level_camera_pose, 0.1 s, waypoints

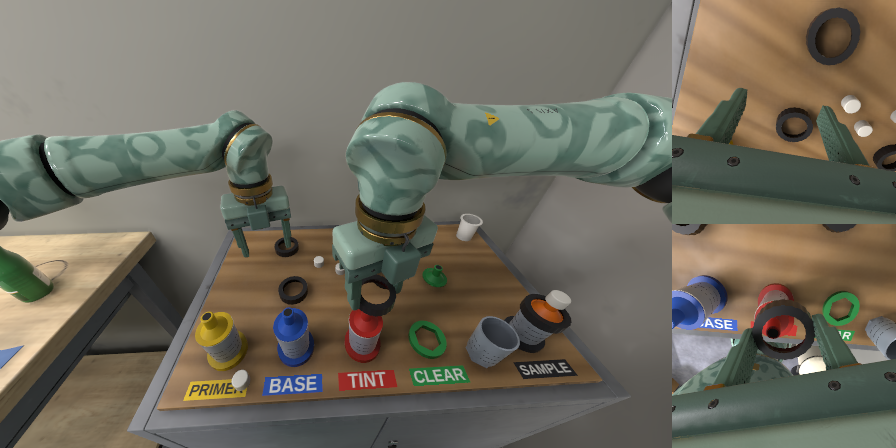R 56 274 194, 1 100 1, 92 -1 38, 58. L -144 322 340, 0 100 0, 94 1 34, 74. Base. Camera 421, 0 62 79, 100 0 0
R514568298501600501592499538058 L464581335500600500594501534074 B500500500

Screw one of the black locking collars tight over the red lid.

R512574295500600500589500546048 L466586346500600500592500539074
